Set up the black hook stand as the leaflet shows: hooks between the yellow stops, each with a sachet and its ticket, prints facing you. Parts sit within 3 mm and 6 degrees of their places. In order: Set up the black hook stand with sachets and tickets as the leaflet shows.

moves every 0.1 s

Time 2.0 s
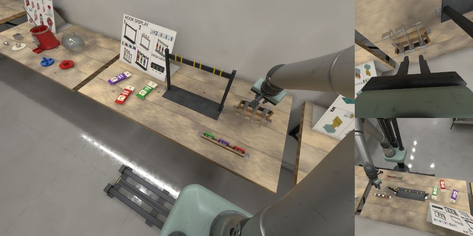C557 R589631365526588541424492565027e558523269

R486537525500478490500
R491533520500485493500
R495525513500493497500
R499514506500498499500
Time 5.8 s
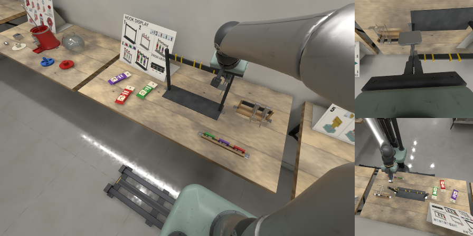C557 R543597368528586543412506547003e542518258

R481485534500502505500
R490493530500501504500
R496499522501501503500
R499500511
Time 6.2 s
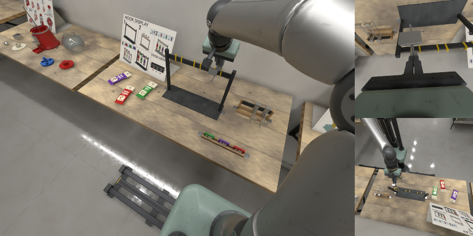C557 R537593380524588542413500549003e543522269

hold
hold
hold
R501504504
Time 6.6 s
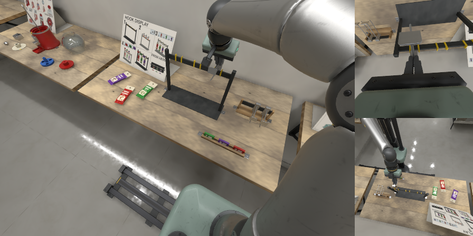C557 R537593381523587543413500549003e543522270

R502509507
R502512506
R501513503
R500515501
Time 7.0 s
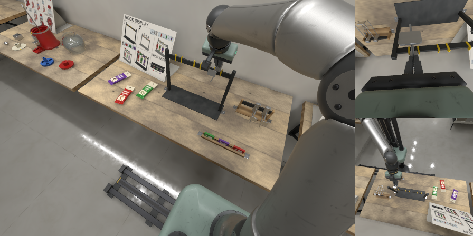C557 R538597383523587543413500549003e544523273

R500515501
R500514500
R501514500
R500513500
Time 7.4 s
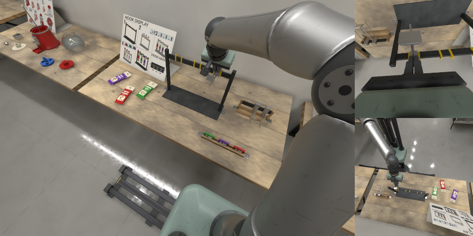C557 R538605384523587543413500549003e544524275

R500511500
R500507500
R500502500
hold
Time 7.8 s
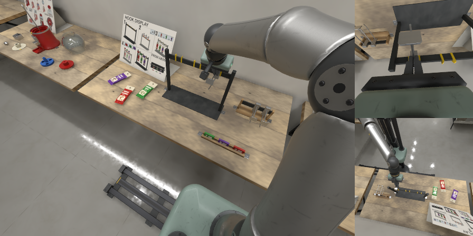C557 R538608384523587543413500549003e544525276

hold
R500500500500499500523
hold
R500499500500500500500
hold
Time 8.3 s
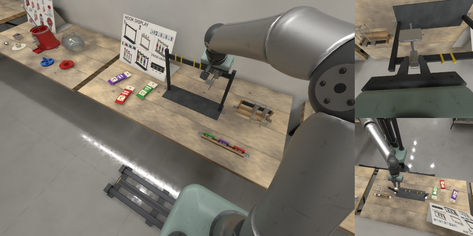C557 R538608384523587543412500548026e544525276

R500500500
hold
hold
R499490497
R499480493
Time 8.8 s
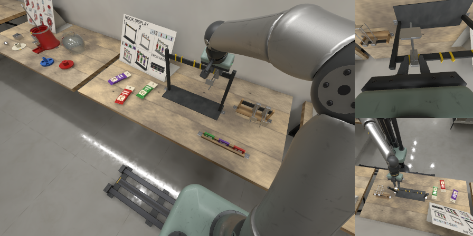C557 R538605382523587543412500548026e544524275

R505481487
R515489482
R527500478
R536509476
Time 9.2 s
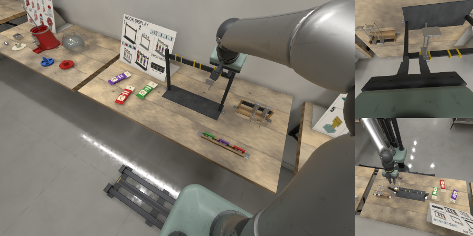C557 R546602374523587543412500548026e544521266

R542518478
R544523482501501499500
R543527486
R542530489
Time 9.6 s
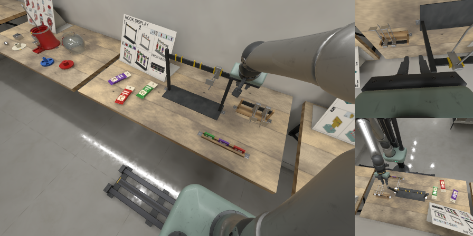C557 R564611367524587544413500549026e547519261

R541532493501500500500
R540534495
R539536497e520509518
R538537500500500499500e521511522
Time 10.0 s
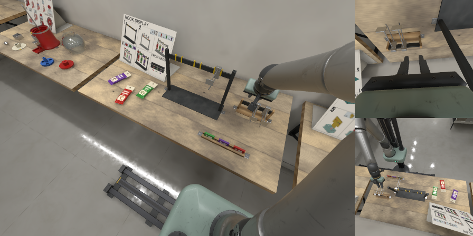C557 R584628365524586544413499549026e554522267

R534537503501500499500
R529536505
R521530505
R513522504
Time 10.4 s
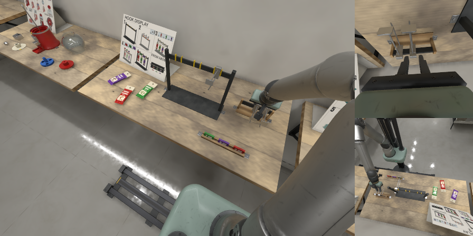C557 R595643367525586545413500549026e561528279

R505511502
hold
R500499500
hold
hold
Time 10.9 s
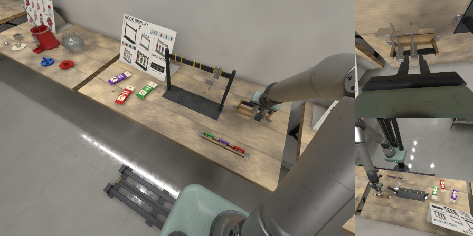C557 R596645367525586545413500549026e562530281

hold
R502510503
R503521506
R503524507
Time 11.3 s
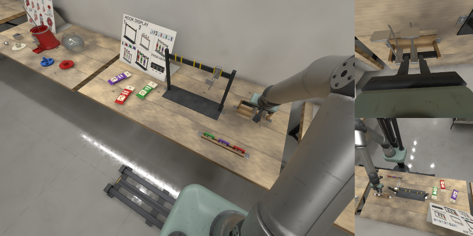C557 R597651369525586545413500549026e561532285

R503519505
R502511502
hold
hold
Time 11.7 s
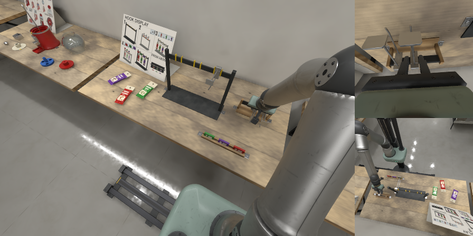C557 R598655370525586545413500549026e561535290

R500500500500500500474
hold
hold
hold
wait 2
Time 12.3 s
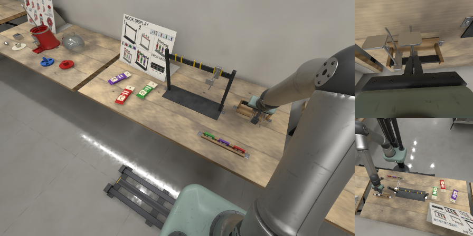C557 R598655370525586545413500549003e561535290

R500488500
R499475500
R498466501502499499500
R494464503503499498500
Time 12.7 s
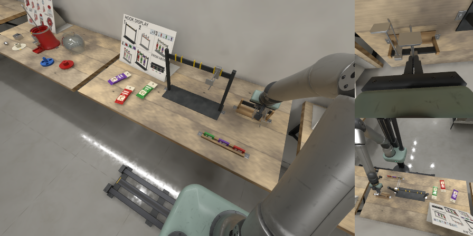C557 R597644370525585546412500548003e562531283

R488458505504500497500
R484454506504500497500
R480453506503500497500
R478453506503501497500
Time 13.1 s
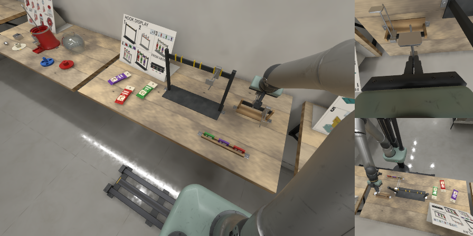C557 R589623373529581551412501548003e555524272

R476455507502502497500
R475457508502502497500
R473458509502501498500
R470459508502501498500
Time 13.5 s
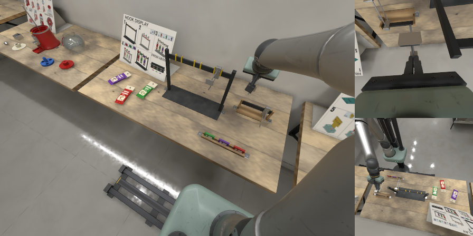C557 R579606376533578553414503550003e548520264

R468461509503501498500
R466463510
R464466511502501500500
R461469512
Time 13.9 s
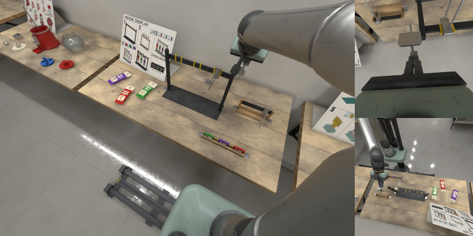C557 R561588380535576555415502552003e544519261

R458474512501500501500
R456479512500499502500
R453486513498499503500e497505516
R451493514497499504500
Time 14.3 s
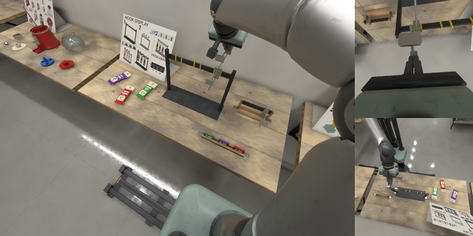C557 R541579386532578554414500551003e542520266

R452504514496499504500
R453513513494499504500
R457521513493499504500
R464527512493498504500
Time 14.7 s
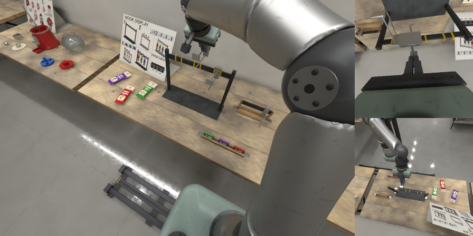C557 R521586392526585546413500550003e538526279

R475525509495498503500
R485518506496499502500
R494509502
hold
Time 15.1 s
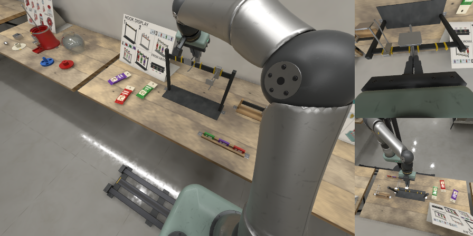C557 R515593394524588542413500549003e536530286

R500500499
R500500500
R500501501
R502504503
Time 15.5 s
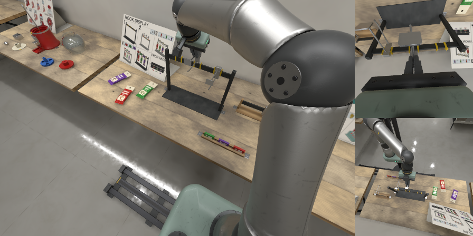C557 R515593394524588542413500549003e536530286

R503509505501499500500
R502512504
R501513502
R501515501
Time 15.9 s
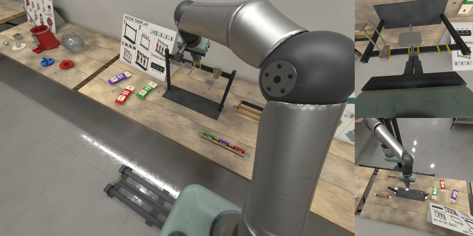C557 R516599396523587543412500548003e536531288

R501515500
R500514500
R500514500
R500513500
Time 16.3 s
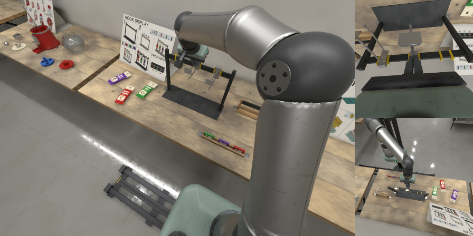C557 R516606396523587543412500548003e536532289

R500511500
R500507500
hold
hold
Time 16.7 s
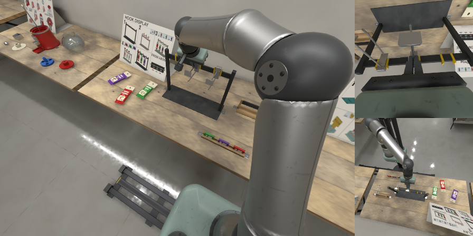C557 R516608396523587543412500548003e535532290

R500499500500500500523
hold
R500500500
hold
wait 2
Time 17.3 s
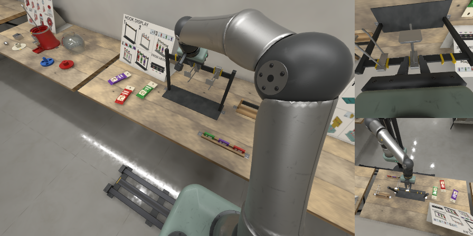C557 R516608396523587543412500548026e535532290

R499489496
R500478491
R507475485
R517480480
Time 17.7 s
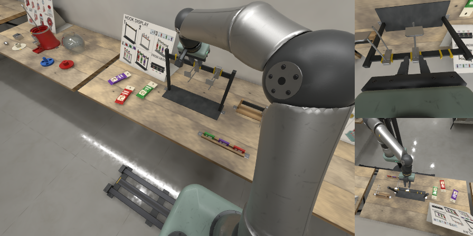C557 R517601392523587543412500548026e536529284

R529488475
R537496472500501499500
R543503472
R544507474
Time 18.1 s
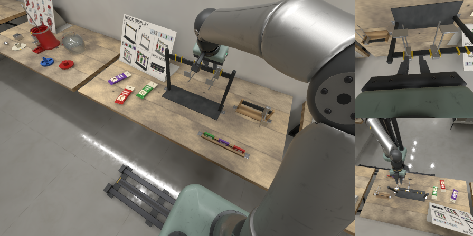C557 R533598380524587543413500549026e541522271

R545511477500500500500
R545514479
R546516480
R545518482
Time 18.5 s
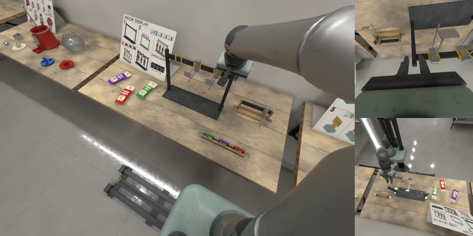C557 R553604370524587544413500549026e544519261

R545520484
R544522486501500499500
R544524487
R544525489
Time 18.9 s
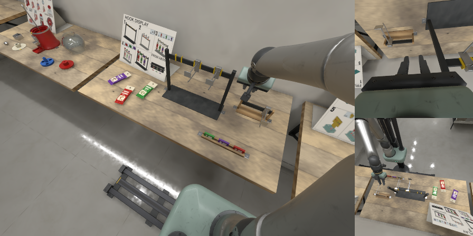C557 R573614364525586545413500548026e548519260

R543527491
R542530492
R541531494
R540533496
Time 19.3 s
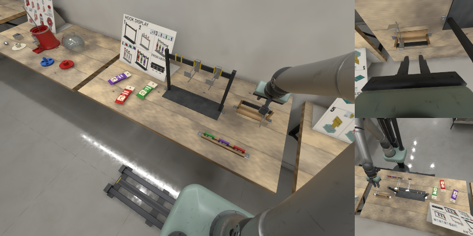C557 R592627361525586544413500549026e556522266

R536535499501500500500
R530535501
R521529502
R513520502
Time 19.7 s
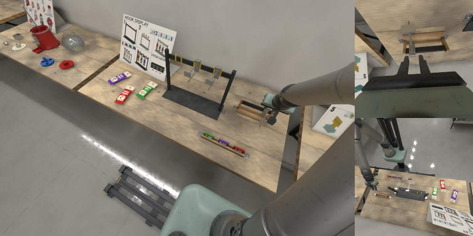C557 R606642361525586545413500548026e566528275

R506510502
hold
hold
hold
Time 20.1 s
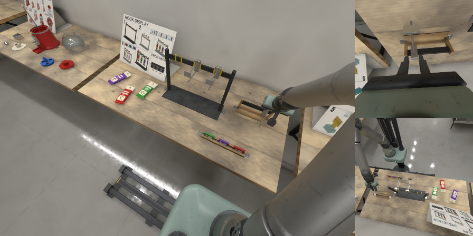C557 R607645361525586545413500549026e567529277

R501511502
R503521505
R503523507
R502519505
